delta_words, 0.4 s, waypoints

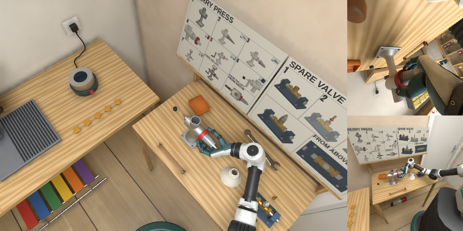R 133 990 404, -66 -1 75, -52 72 -45, 56, tips 17 12 125, 22 82 125, 4 83 125, -13 76 122, -27 77 109. Base. Camera 1968, 0 89 46, 100 0 0

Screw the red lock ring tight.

R right 1 up 4 tipaway 32 tipright 37 open 12t499493500i499507500m500506500r501512500l501510501 B500500500
